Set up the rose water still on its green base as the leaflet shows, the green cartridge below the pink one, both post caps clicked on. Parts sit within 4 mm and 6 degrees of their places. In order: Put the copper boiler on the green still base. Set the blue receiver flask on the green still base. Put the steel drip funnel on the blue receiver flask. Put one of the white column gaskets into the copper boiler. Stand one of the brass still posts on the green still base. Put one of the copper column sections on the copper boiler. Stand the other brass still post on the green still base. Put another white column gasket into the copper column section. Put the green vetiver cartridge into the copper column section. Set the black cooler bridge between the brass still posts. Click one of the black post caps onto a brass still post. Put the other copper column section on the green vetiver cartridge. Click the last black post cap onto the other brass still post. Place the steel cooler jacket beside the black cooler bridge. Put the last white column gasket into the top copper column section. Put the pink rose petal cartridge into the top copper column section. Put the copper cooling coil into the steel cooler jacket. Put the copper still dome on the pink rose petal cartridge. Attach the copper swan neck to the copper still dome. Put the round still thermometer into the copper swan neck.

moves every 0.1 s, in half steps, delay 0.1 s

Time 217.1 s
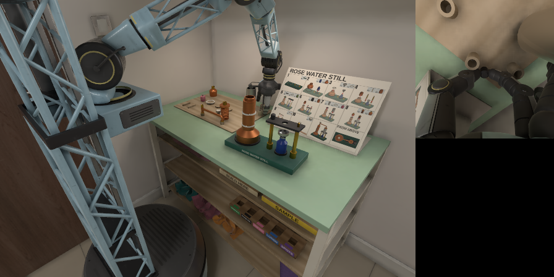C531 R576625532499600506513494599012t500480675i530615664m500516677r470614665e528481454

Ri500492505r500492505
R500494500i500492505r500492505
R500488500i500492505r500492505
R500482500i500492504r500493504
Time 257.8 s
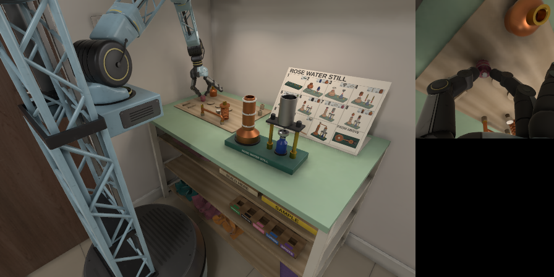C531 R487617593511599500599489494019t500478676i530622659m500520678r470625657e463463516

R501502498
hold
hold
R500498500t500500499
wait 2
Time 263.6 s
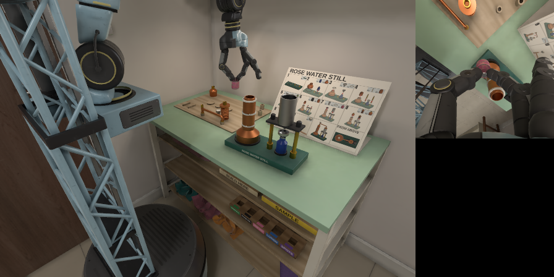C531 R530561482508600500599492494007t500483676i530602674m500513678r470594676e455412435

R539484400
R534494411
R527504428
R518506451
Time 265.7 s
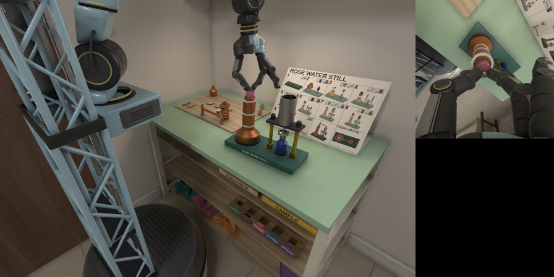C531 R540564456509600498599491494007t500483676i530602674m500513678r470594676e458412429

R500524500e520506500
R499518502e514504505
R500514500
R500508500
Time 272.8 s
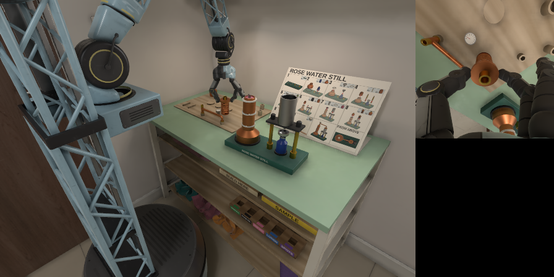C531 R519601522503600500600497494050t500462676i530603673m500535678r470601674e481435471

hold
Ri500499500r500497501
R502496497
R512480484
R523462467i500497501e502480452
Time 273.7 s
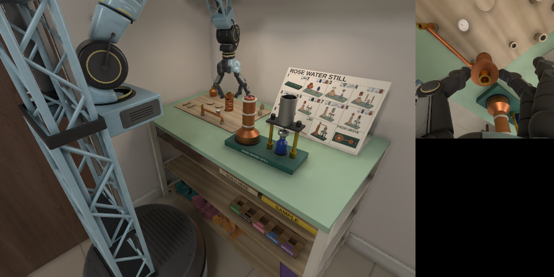C531 R526591513503600500600497494050t500462676i530598675m500535678r470595676e480429459

R549424424e473466431
R547426423
R546426425
R547426423
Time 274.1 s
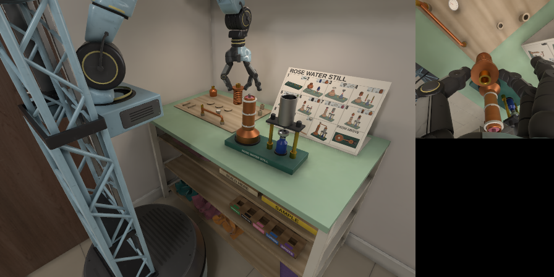C531 R535576497503600500600497494050t500462676i530594676m500535678r470595676e475422445

R549426422
R547428420
R547430420
R548434419
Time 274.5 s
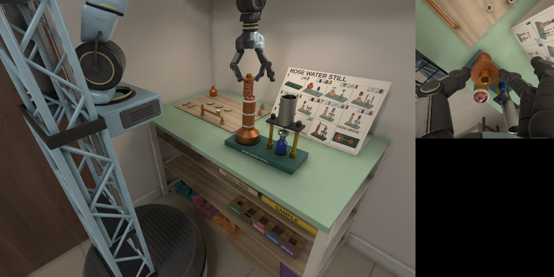C531 R544562482503600500600497494050t500462676i530594676m500535678r470595676e468417435

R546438415
R544440411
R542446407
R544452404
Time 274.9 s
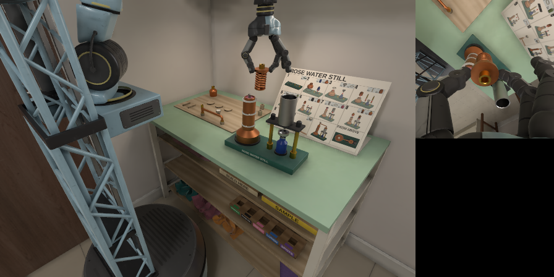C531 R553549464503600500600497494050t500462676i530594676m500535678r470595676e463414428

R544460401
R542466400e505500469
R540480403e512504469
R538496409497500500500e520508472
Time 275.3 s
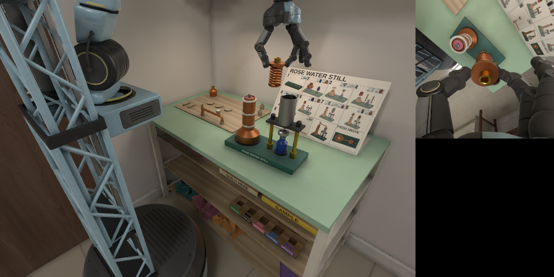C531 R562540445503600500600497494050t500462676i530594676m500535678r470595676e462414422

R533506426
R525510444
R513506468
hold
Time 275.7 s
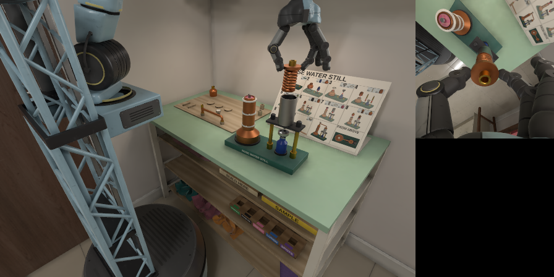C531 R569541429502600499600498494050t500462676i530594676m500535678r470595676e467415418

hold
hold
R500500500
R498504499500500497500
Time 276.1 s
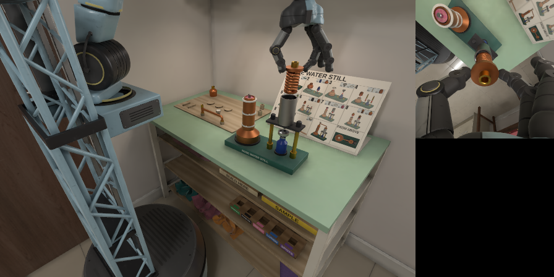C531 R569541427502600499600498494050t500462676i530594676m500535678r470595676e467416417

R494512498
R494516498
R498516499
R500516500
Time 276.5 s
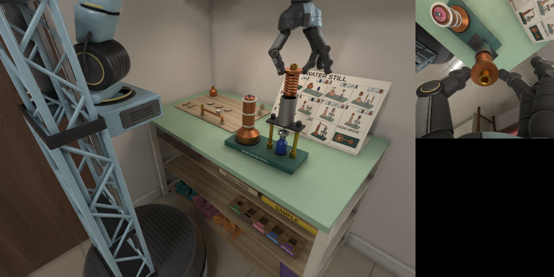C531 R568543427504600498600496494050t500462676i530594676m500535678r470595676e467416417

R500514500
R497510500
hold
R500500500
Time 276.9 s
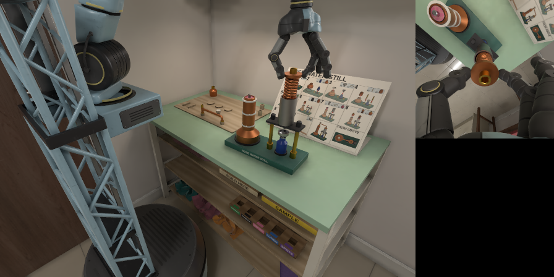C531 R568546427503600498600496494050t500462676i530594676m500535678r470595676e468416417

hold
hold
R498516499
R498532499
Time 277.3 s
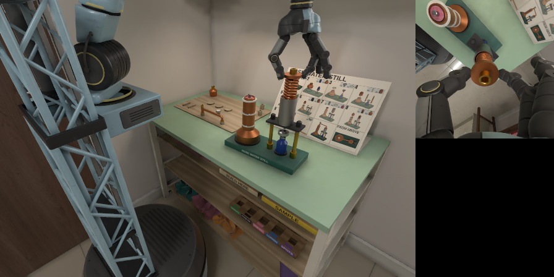C531 R569546427503600498600496494050t500462676i530594676m500535678r470595676e468416417

R500544500
R502542501
R499540502
R499540502
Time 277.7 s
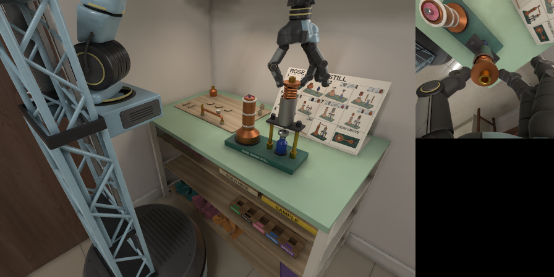C531 R569554427503600498600497494050t500462676i530594676m500535678r470595676e472418417

R500536500
R500528500
R500522500
R500516500
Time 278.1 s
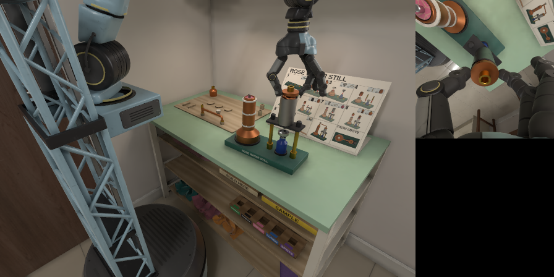C531 R569561427503600498600497494050t500462676i530594676m500535678r470595676e476420417

R500510500
hold
hold
R500500500t500505499m500492498
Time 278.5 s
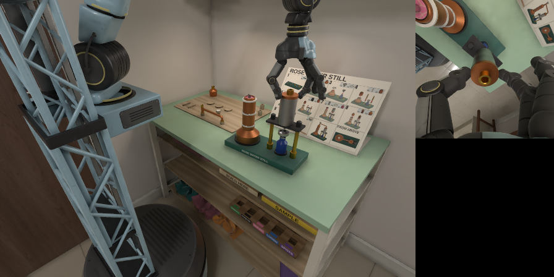C531 R569563427503600498600496494052t500461676i530594676m500536678r470595676e478421417

Rt500499500m500499500
R500498500m500501500
Rt500499500
R500496500t500499500m500501500
R500492500t500499500i500502499m500501500r500502499
R500484500t500495500i500506498m500505500r500505497
R500478500t500491500i500517491m500508500r500517491
R500470500t500492500i500520489r500520488
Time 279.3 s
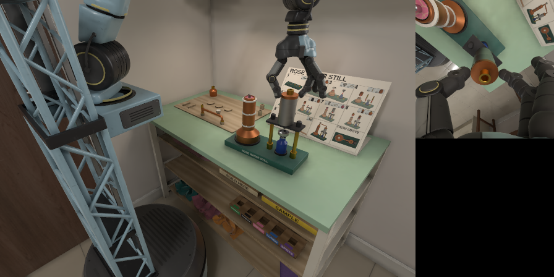C531 R569562427504600498600496494056t500459676i530596675m500538678r470596675e477420417

R500462500t500495500i500519488r500517490
R500456500i500514490r500513491
R500454500i500509492r500509493
R499470502i500506495r500507494
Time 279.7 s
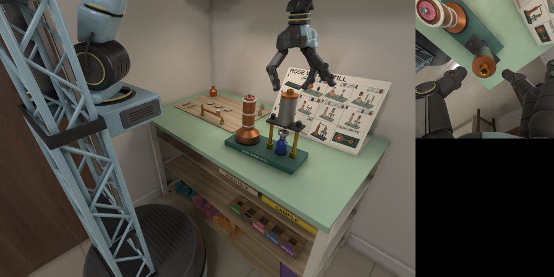C531 R569555427504600498600496494069t500453676i530618662m500545678r470617663e473418418

R499488502
hold
hold
hold
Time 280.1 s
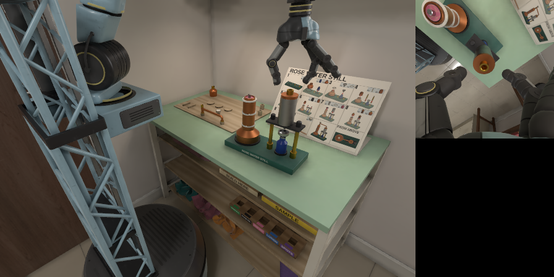C531 R569551427504600498600496494069t500452676i530625657m500545678r470624657e471417418

R491504526t500504500m500496500
R482510553t500507500m500493500
R471518582t500510500m500490500
R464522595501502498500t500512500m500489500e495496521
R461524603503502500500t500512500m500489500e495498524
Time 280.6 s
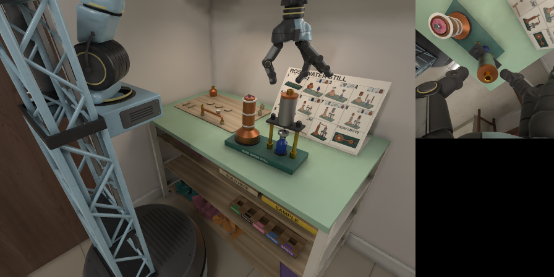C531 R565553436504600498600496494059t500458676i530624657m500539678r470624657e470417421

R457526605504502501500t500502500m500496499
R457528609504502501500t500506499i500497502m500491498r500496504
R457528609506504499500t500502500i500500499m500498500r500501500
R457528609t500501500i500501499m500499500
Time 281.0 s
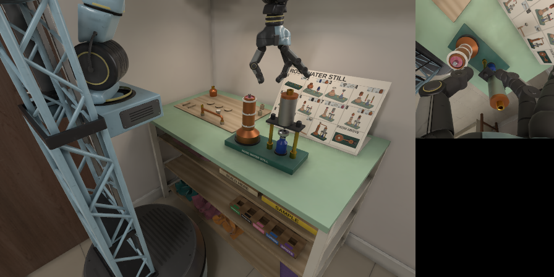C531 R557558458504600500600496492041t500466676i530624658m500530677r470624657e470417427

R455530608503502500500t500505499i500499501m500495499r500499500
R455532608503502500500t500502500i500501499m500500501r500501499
R456532606506504499500t500503499i500499501m500496499r500501499
R456532606t500500501i500502498m500502501
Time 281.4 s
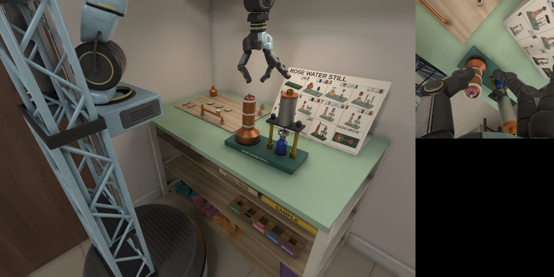C531 R549564480504600502599496490033t500470675i530623659m500526677r470620661e470418435

R455532608504502501500r500505496e516514543
R455532608504502501500i500501499e516516546
R456534606506504499500r500503497e513518551
R456532606m500501500e509520556
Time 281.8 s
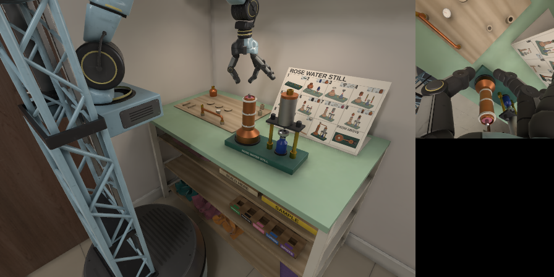C531 R540571502504600505599496488034t500470676i530624657m500527678r470624658e473421445

R458534607504502498500
R459532609504504498500
R459532609506504499500
R461530610
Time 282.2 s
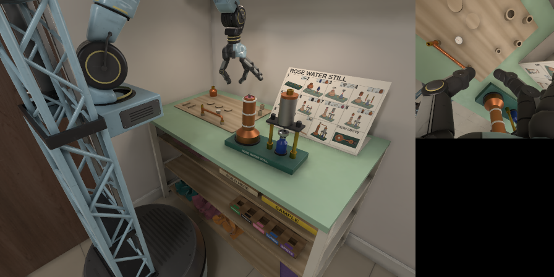C531 R531578523505600507599496485035t500470676i530625657m500528678r470624657e475426458

R464530609506502499500
R465530610
R464530609504504498500
R463530611504504498500
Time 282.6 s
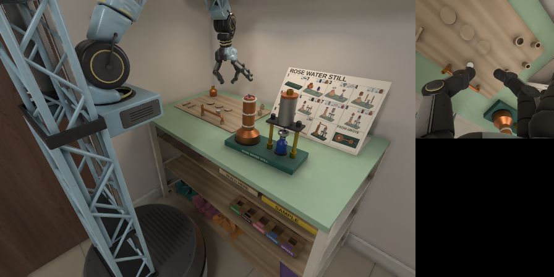C531 R524584546506599509599496484035t500470676i530625657m500528678r470624657e476432472

R463530611e497540569
R465530610506502499500
R467530609506504499500
R464530612506504499500
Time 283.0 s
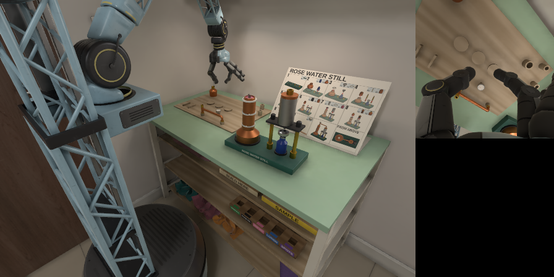C531 R516590568506599511598496481035t500470676i530625657m500528678r470624657e475440487

R464530612504502498500
R467530612504502498500
R468530610505504496500
R472528605
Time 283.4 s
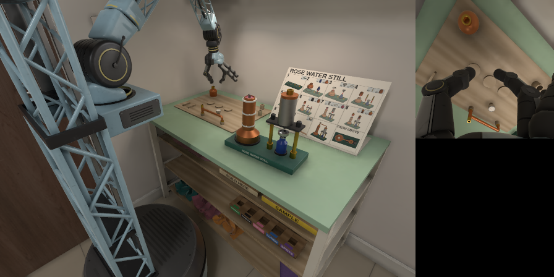C531 R509596591507599513598496479035t500470676i530625657m500528678r470624657e471451502

R476524596504502498500
R482518580
R487514562
R493508534503500500500
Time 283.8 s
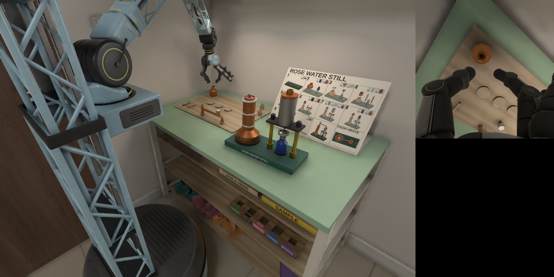C531 R504601611508599514597495477035t500470676i530625657m500528678r470624657e467463514

R499502512
hold
hold
hold
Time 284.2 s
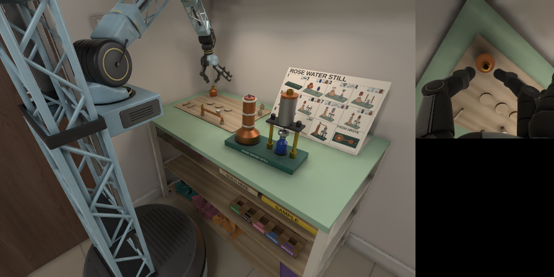C531 R503602615508598515597495477035t500470676i530625657m500528678r470624657e467466516

R506518502e513514502
R512536504
R512546504
R506540502
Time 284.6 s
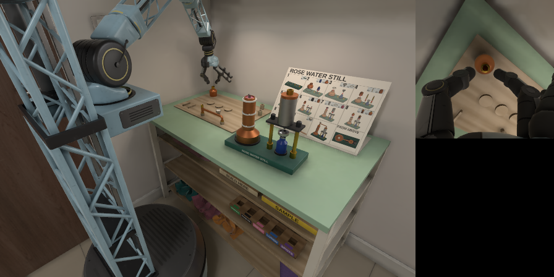C531 R504605616508598515597495477035t500470676i530625657m500528678r470624657e468468517

R500528500
R498524499
R500514500
hold
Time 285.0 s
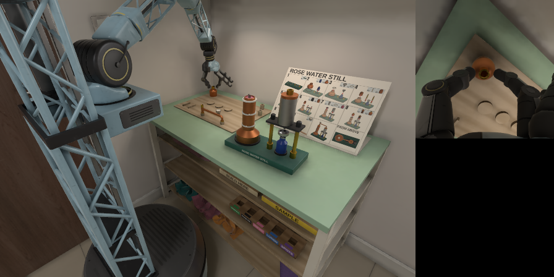C531 R505612616508598515597495477035t500470676i530625657m500528678r470624657e469473519

hold
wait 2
Rt500504500m500497500
Rt500508500m500493500
Rt500511500m500490500
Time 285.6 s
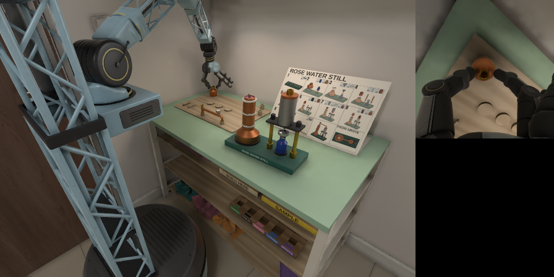C531 R505613616508598516597495477032t500471676i530625657m500527678r470624657e470473519

Rt500512500m500489500
Rt500503499i500499501m500497499
Rt500503498i500496504m500494497r500496503
Rt500506496i500493506m500488494r500493506
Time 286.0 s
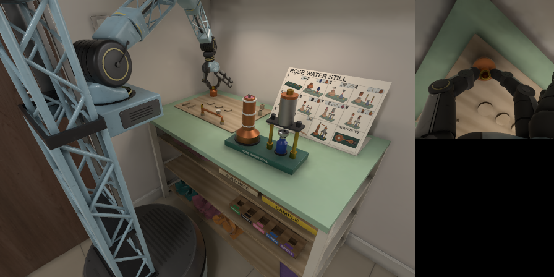C531 R505613616508598516597495477019t500478677i530624657m500520678r470624657e469473519

Rt500508496i500493506m500487494r500492506
R500496500t500510497i500492506m500487496r500492506
R500490500i500492506r500492506
R500484500i500492506r500492505
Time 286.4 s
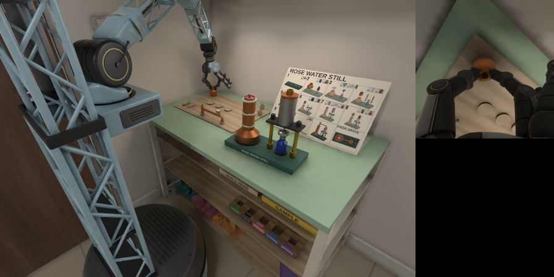C531 R505613616508598516597495477017t500479675i530616664m500519677r470615664e470473519

R500478497i500492505r500492505
R500474497t500508497i500492505m500486495r500492505
R500466500i500492505r500492505
R500470500i500492505r500492505
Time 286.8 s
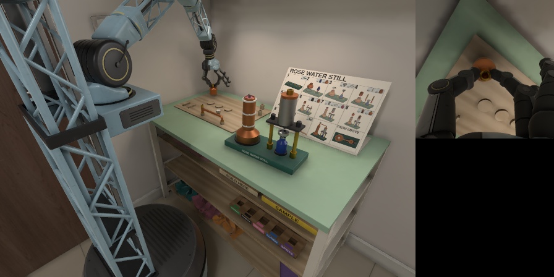C531 R505608616509598516597495477016t500480676i530606671m500519678r470606670e469470518

Ri500493504r500491504
hold
Ri500498501r500495502
hold
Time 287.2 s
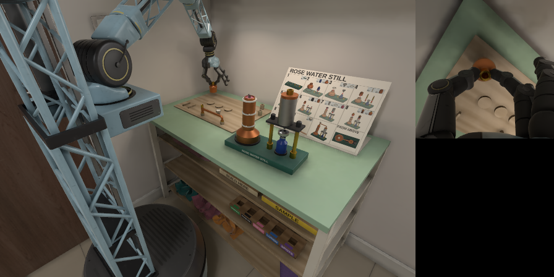C531 R505605616508598516597495477016t500480676i530599675m500519678r470596675e468468517

R501496496
R504488473
R510478448
R515468420
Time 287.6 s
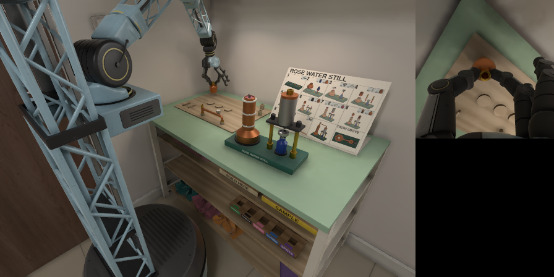C531 R505604613509598516597495477016t500480676i530599675m500519678r470595676e469467516

R517462407
R520458396500500500500
R521454392
R522454390e511432422
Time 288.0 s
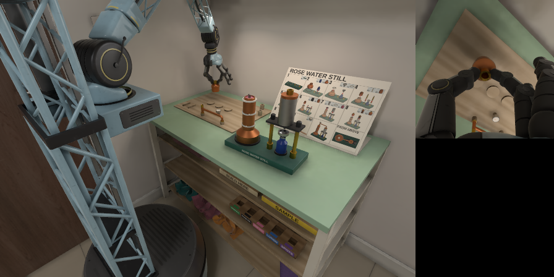C531 R509597594509598517597495477016t500480676i530599675m500519678r470595676e470453505

R522456390e510436421
R522456390e505440420
R520454389497500500500e500442421
R520454389e498446420
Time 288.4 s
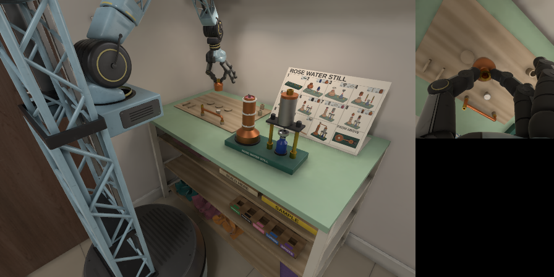C531 R513588572509598517597495477016t500480676i530599675m500519678r470595676e471440489

R522456390e496448419
R523458389
R522456390
R522456390
